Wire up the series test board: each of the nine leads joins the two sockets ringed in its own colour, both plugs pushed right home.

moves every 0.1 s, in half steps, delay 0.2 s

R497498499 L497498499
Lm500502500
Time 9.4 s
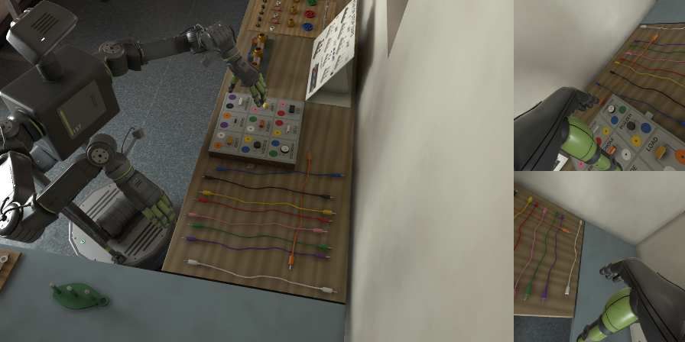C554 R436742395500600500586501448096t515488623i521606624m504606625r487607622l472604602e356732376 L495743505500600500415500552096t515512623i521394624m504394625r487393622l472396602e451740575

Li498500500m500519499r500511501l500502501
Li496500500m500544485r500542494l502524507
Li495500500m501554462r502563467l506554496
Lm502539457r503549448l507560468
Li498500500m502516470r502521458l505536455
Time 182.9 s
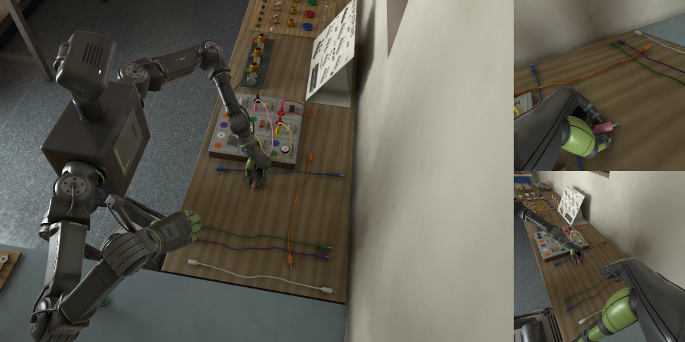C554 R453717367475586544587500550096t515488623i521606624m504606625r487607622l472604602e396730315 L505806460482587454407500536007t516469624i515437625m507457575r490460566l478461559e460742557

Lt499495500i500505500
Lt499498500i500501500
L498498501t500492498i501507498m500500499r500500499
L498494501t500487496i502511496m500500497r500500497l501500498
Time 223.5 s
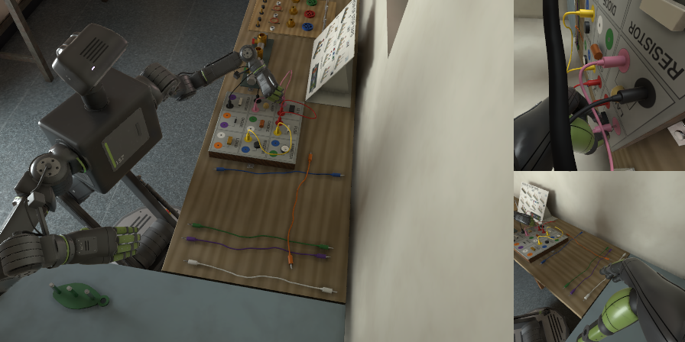C554 R419716360493587550599500514096t515488623i521606624m504606625r487607622l472604602e347730333 L533792552576565500501499600001t514465624i516442626m507454563r490457556l478458551e433784557

hold
L500510504
L502512506
hold
hold
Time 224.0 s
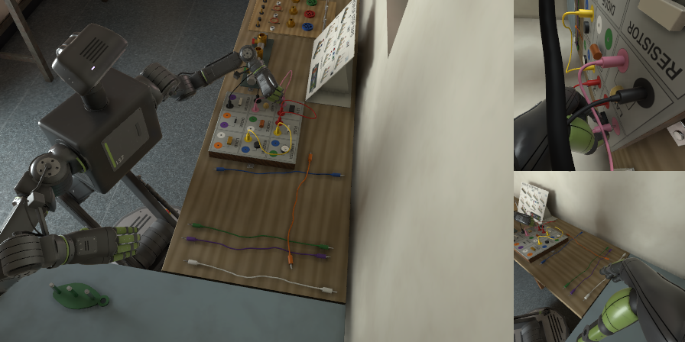C554 R419716360493586550599500514096t515488623i521606624m504606625r487607622l472604602e347730333 L533792553576565500501499600001t514465624i516442626m507454562r490457556l478458551e433784557

hold
hold
hold
L504496502501500516500t501485495i503517494m500501501
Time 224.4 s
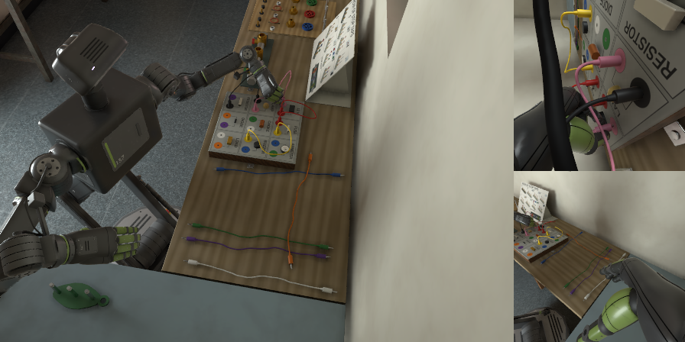C554 R419716360493587550599500514096t515488623i521606624m504606625r487607622l472604602e347730333 L533793553576565500501499600001t515465624i516442626m507454562r490457556l478458551e433784557

L507490503500500533500t501492497i502509496m500501504r500502503l500501501
L509484504500498538500t500501500i500499499m499501508r500503507l501502505
L508480502500498538500t499504500i499495499m499501506r500502508l501503506
L508476502500498538500t499505500l501501506
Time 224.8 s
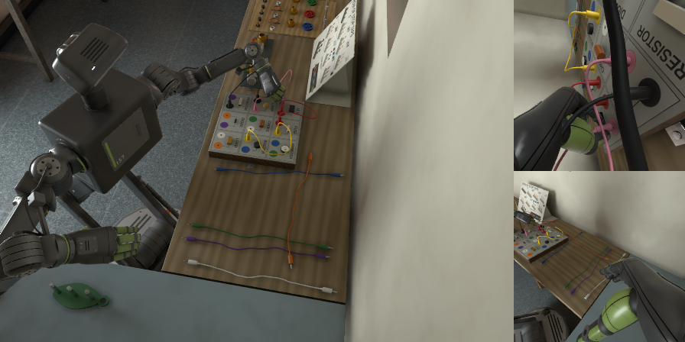C554 R419716360493587550599500514096t515488623i521606624m504606625r487607622l472604602e347730333 L533793553565576500501499600001t516465624i516442626m507456565r490458558l478459552e437780561

L507476500498500539500t499504500i499497500m500500502r500501503l500500504
L506480498498500539500t500501500m500500502r500500502l500500502
L506484498501500535500i500499500m500500502l500500501
L504490500501500521500m500500502r500500501
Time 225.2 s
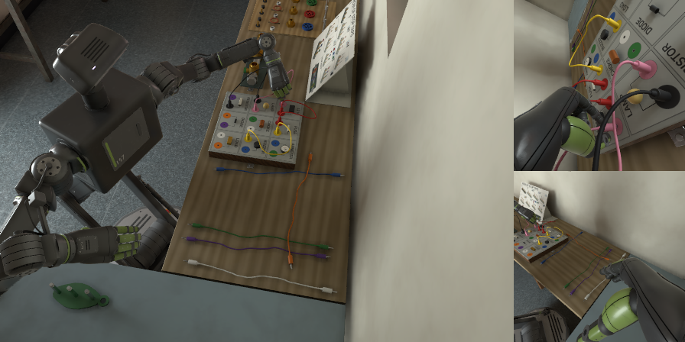C554 R419716361493587550599500514096t515488623i521606624m504606625r487607622l472604602e347730333 L534789554540592499501501600008t515470624i515437625m506456571r490460565l479461559e448768567

L502494499500500507500i500501500m500500502
hold
Lm500500501
hold
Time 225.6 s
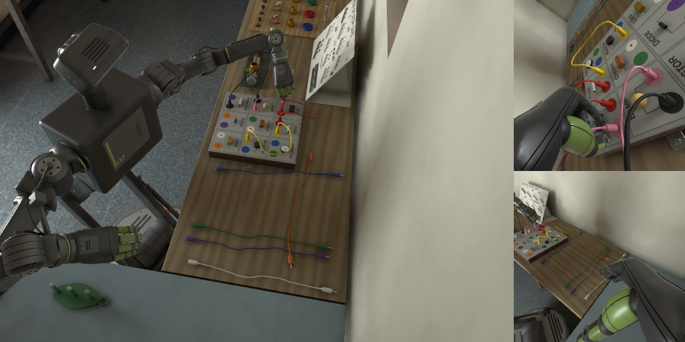C554 R419716361493587550599500514096t515488623i521606624m504606625r487607622l472604602e347730333 L534788554527596499500500600008t515469624i515437625m506456573r490460566l479461559e455761568

hold
L502500496499500503500t500495500i501505500
L504498495500500507500
Lt500495500i501505500
L501498497t500499499
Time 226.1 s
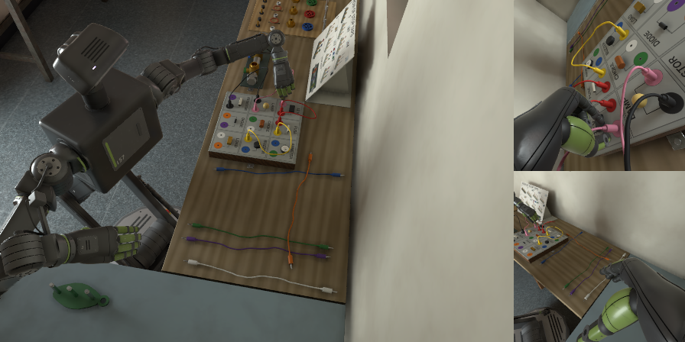C554 R419716361493587550599500514096t515488623i521606624m504606625r487607622l472604602e347730333 L534788553525597499500501600004t515467624i516440626m506456574r490460566l479461559e456760568

L499500498t501493498i501508498m500500499r500500499l500500499
L499502498t501487496i502514495m500500497r500500497l501500497
L499506498t502482494i503517493
L497512499m500500497r500500497l501499497
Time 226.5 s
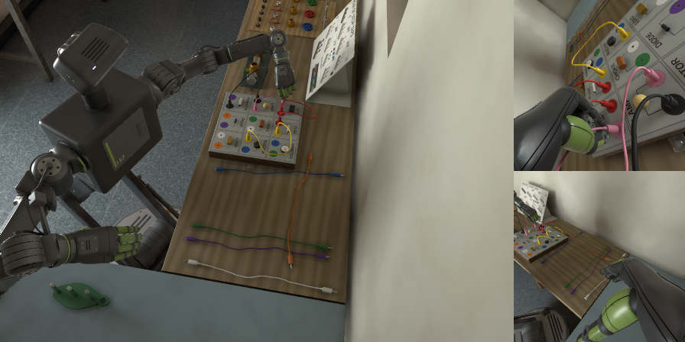C554 R419716361493587550599500514096t515488623i521606624m504606625r487607622l472604602e347730333 L535788553524597499500501600000t515463624i517445625m506456573r490460566l478461559e456760568

L497520499m500500497r500500497
L498524501m500500497r500500497l500500498
L498530504t502485494m500500497r500500497l500500498
L499534506m500500497r500500497l500500498
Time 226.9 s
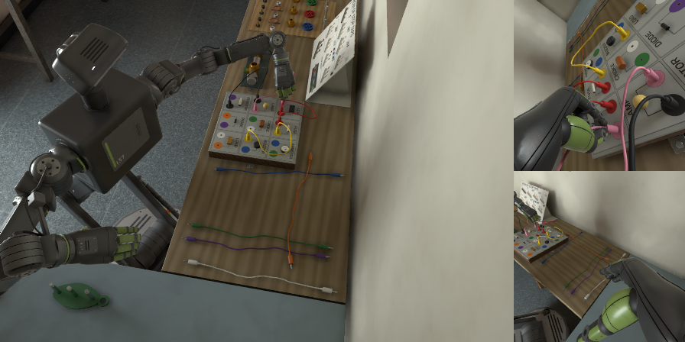C554 R419716360493587550599500514096t515488623i521606624m504606625r487607622l472604602e347730333 L534789552525597499501501600000t515460623i519446625m506456570r490460562l479460555e456760568

L500536504
L500538504m500500497r500499498l500499498
hold
L502536506
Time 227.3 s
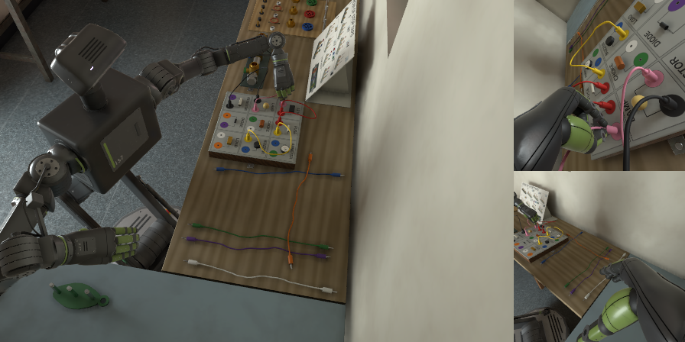C554 R418716360494586550599499514096t515488623i521606624m504606625r487607622l472604602e347730333 L534789552526597499501501600000t512461623i520447624m506456566r490460559l479460553e456761568

Lm500499498r499499499l500499499
L502528503502500503500
hold
Lt505483494r500499499
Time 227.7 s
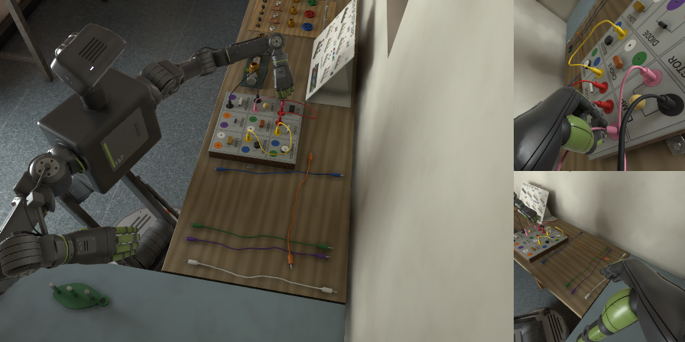C554 R418716360493587550599499514096t515488623i521606624m504606625r487607622l472604602e348730333 L534790552525597499501501600000t512462623i520448624m506455563r490459557l478459551e456761568

hold
L502526503
L502518503t504490496i499508496m500500503r500500502l500501501
L502508503t503502500i497496500m500501506r500501503l501501503
L502500503t503510501i496487501m500501510r500502508l501502507
L501490502t503511501i497485501m500501508r500501505l500501505
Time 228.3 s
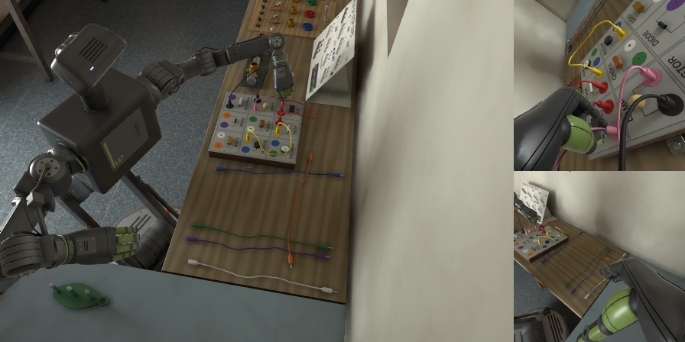C554 R419716360493587550599500514096t515488623i521606624m504606625r487607622l472604602e347730333 L534790552525597499501501600000t512462623i519448624m506455563r490458557l478459551e456761568

L491476501t501510501i497487501m500500505
L481462500t501504500i499495500m500500502r500500502l500500502
L478450499501494502500t500501500i500500501l501501502
L483440499500488504500i500502500r500500502l501500502e496484509
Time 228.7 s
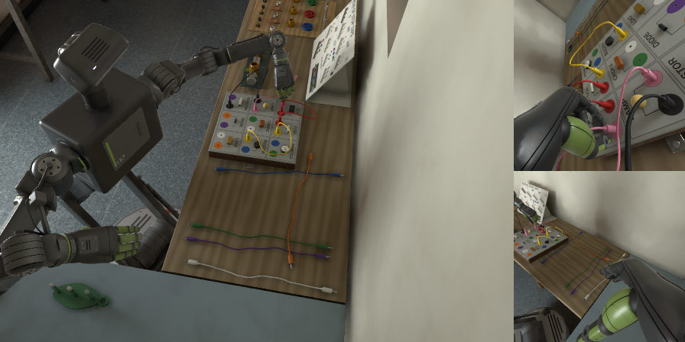C554 R420716361493587550599500514096t515488623i521606624m504606625r487607622l472604602e347730333 L533788553524597499501500600013t515473624i515433625m506457573r490460563l478460557e455761568

L490438499499478510500r500500502
L496440498497470514500r500500501l500500501
L501442497498466515500
L502444496498466515500
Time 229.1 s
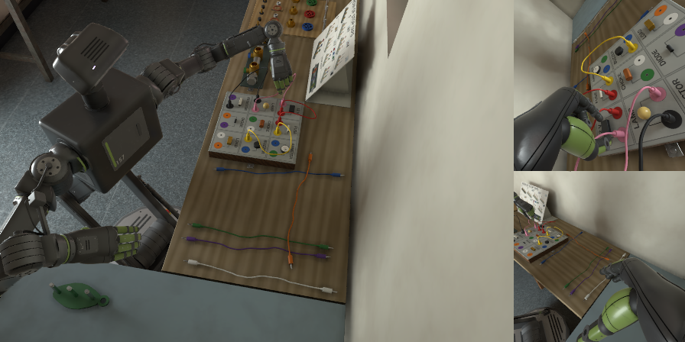C554 R419716361493587550599500514096t515488623i521606624m504606625r487607622l472604602e347730333 L529775553519598502488501599014t515474624i515433625m506457574r490460566l479461559e455757570

L502446489497466514500
L503446482494464513500
L502450473494464513500
L500456467494464513500
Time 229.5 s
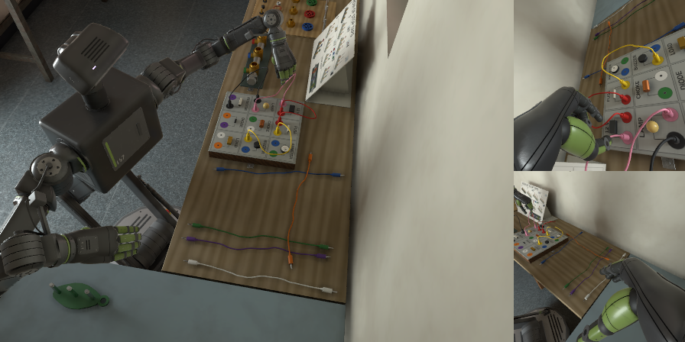C554 R419716361493587550599500514096t515488623i521606624m504606625r487607622l472604602e347730333 L530764552508600503466500594014t515474624i515433625m506457574r490460566l479461560e457754570

L502460461491466513500
L502462458491466513500
L501466457491466513500
L500470455490464511500
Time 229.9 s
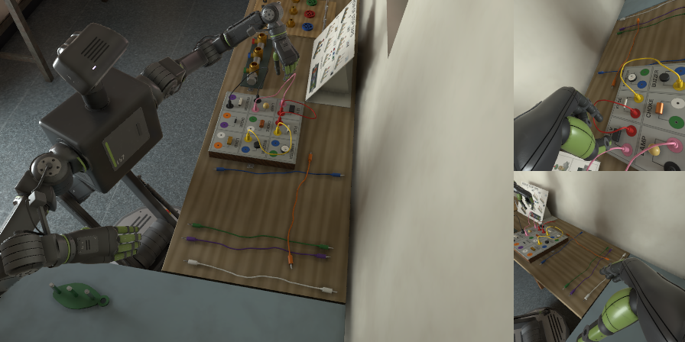C554 R419716361493587550599500514096t515488623i521606624m504606625r487607622l472604602e347730333 L530753544497600497439501579014t515474624i515433625m506457574r490460566l479461560e460750570

L499472453488464510500e500486504
L499474453488466510500e502486503
L501474452488466507500
L501476452487464506500
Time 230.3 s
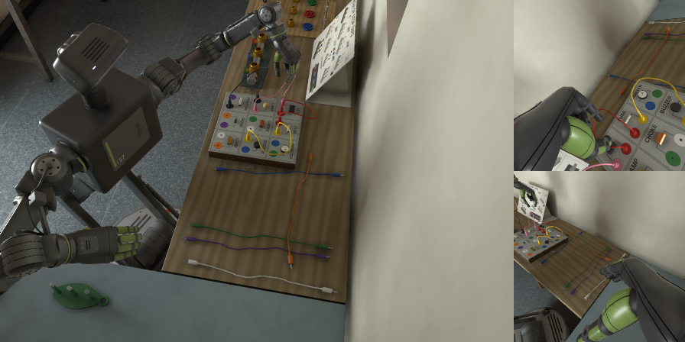C554 R419716361493587550599500514096t515488623i521606624m504606625r487607622l472604602e347730333 L530748535491599489422500563014t515474624i515433625m506457574r490460566l479461560e461748571

L500478451485464507500
L500478451485464507500
L498480452484466505500
L498480452486466504500
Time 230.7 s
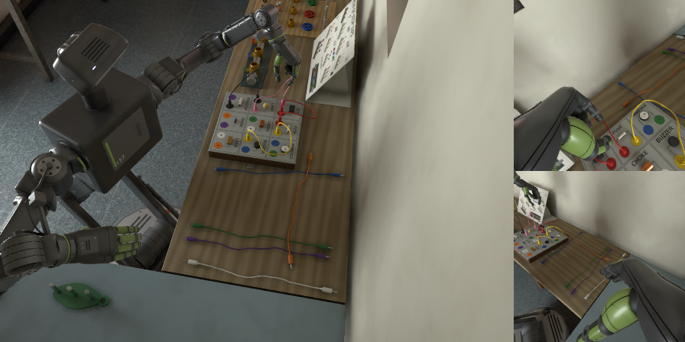C554 R419716361493587550599500514096t515488623i521606624m504606625r487607622l472604602e347730333 L530743524490597477408500540014t515474624i515433625m506457574r490460566l479461560e462746571

L498482452486466504500
L497484454485468502500
L498486463488474500500
L497490473491480501500
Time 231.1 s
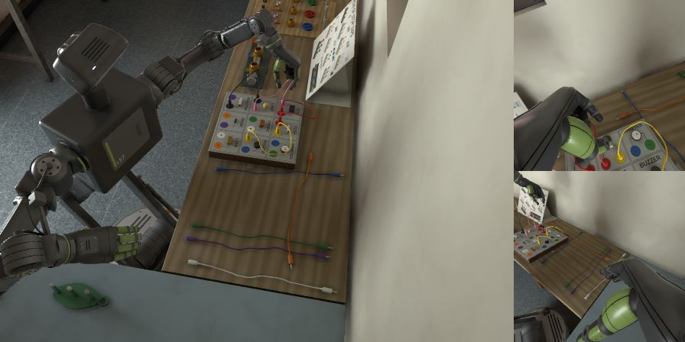C554 R419716360493587550599500514096t515488623i521606624m504606625r487607622l472604602e347730333 L530739513494593464401500515014t515474624i515433625m506457574r490460566l479461560e463743570

L498494485
hold
hold
hold
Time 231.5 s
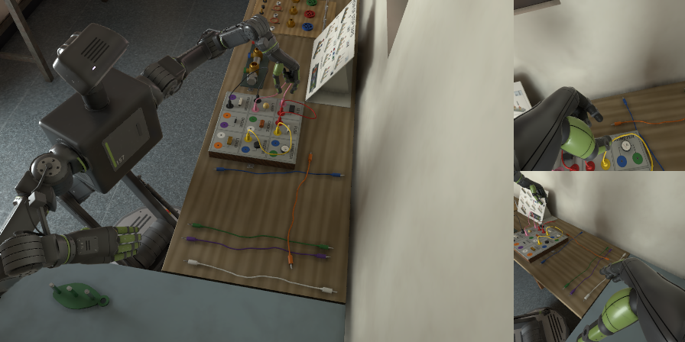C554 R419716360493587550599500514096t515488623i521606624m504606625r487607622l472604602e347730333 L530737506500591458400500500014t515474624i515433625m506457574r490460566l479461560e464742570

B501496504
B502485516
B505470533
B508458546
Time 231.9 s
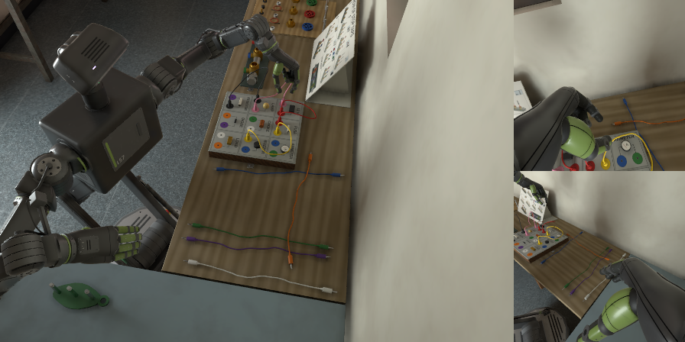C554 R420716360493587549599500515096t515488623i521606624m504606625r487607622l472604602e348730332 L529737507500590457400500499014t515474624i515433625m506457574r490460566l479461560e464742570

B509453551
B508454549
L505502504500498500500 B507461542
B505474529
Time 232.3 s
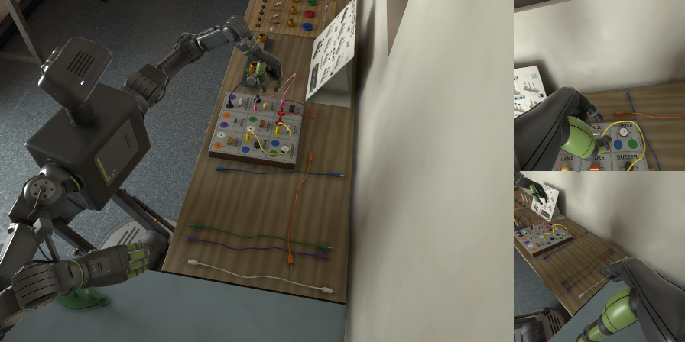C554 R426717346486586549596499528096t515488623i521606624m504606625r487607622l472604602e357730313 L514736507506591458401500486014t515474624i515433625m506457574r490460566l479461560e444741563

B502490512
hold
L500502512
hold
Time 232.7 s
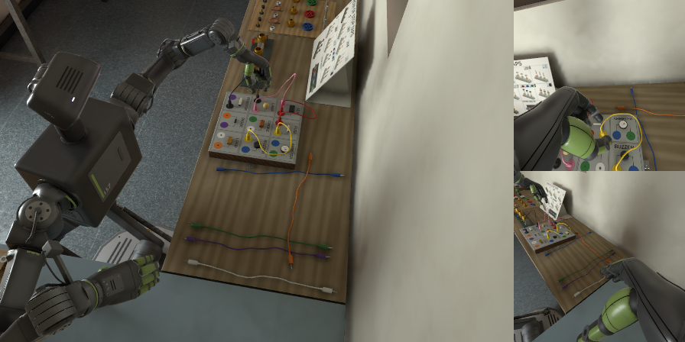C554 R432717341482586547594500535096t515488623i521606624m504606625r487607622l472604602e368730299 L508736507510591459402500478014t515474624i515433625m506457574r490460566l479461560e429742556

hold
hold
hold
hold
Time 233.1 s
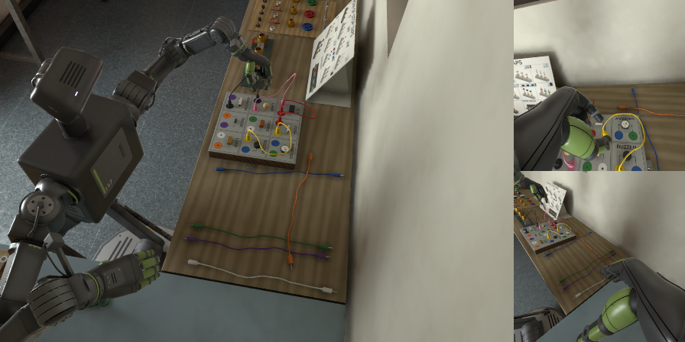C554 R432716342483587547594500535096t515488623i521606624m504606625r487607622l472604602e367730300 L508737509509591459402500478014t515474624i515433625m506457574r490460566l479461560e430742557

hold
hold
L500500500
L502502499498498501500
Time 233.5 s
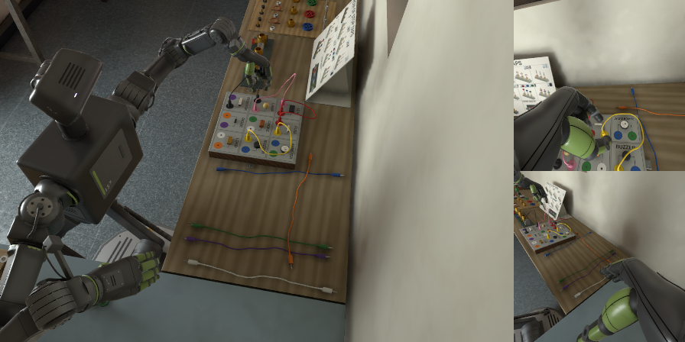C554 R432716342483587547594500535096t515488623i521606624m504606625r487607622l472604602e367730300 L508737508509591459402500478014t515474624i515433625m506457574r490460566l479461560e430742557

L504506500496496500500
L507510500494496502500e502512496
L511514498492494503500e504516495
L515518498490492504500e504518495
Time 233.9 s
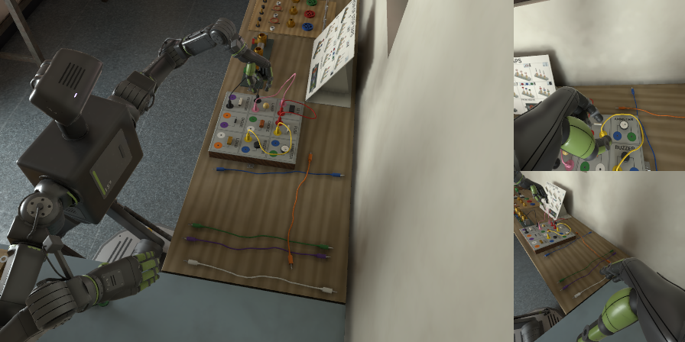C554 R432716342483587547594500535096t515488623i521606624m504606625r487607622l472604602e367730300 L509738508510589456403499476014t515474624i515433625m506457574r490460566l479461560e430743556

L517524497490492504500e506520494
L519528493488492503500e506524491
L521530489484490505500e508526490
L525532484484490505500e510532486
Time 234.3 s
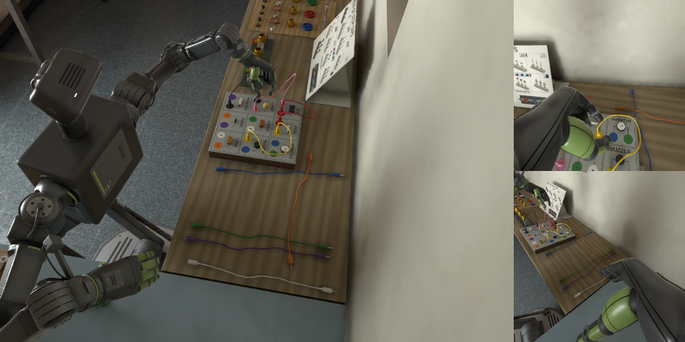C554 R432716342483587547594500535096t515488623i521606624m504606625r487607622l472604602e367730300 L512743507510587451404495471014t515474624i515433625m506457574r490460566l479461560e431746555

L527538478484490505500e514532484
L530540472483490506500e517532482
L531542464483492506500e521536477
L532540454482494505500e525536472
